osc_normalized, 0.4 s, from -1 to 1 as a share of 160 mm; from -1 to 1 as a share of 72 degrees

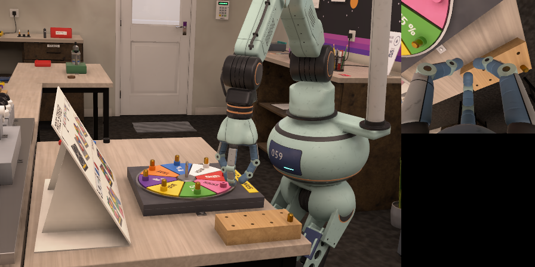R 473 250 104, 1 -1 -100, -15 99 -1, 20, tips 0 -18 146, 16 9 146, -15 9 146. Base. Camera 1178 1100 500, -56 -79 -26, -82 57 5

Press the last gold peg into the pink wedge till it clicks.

[-0.268, 0.624, -0.044, 0.000, 0.000, 0.000, 0.70, 0.000, 0.000, 0.000, 0.000, 0.000, 0.000, 0.000, 0.000, 0.000, 0.000, 0.000, 0.000]
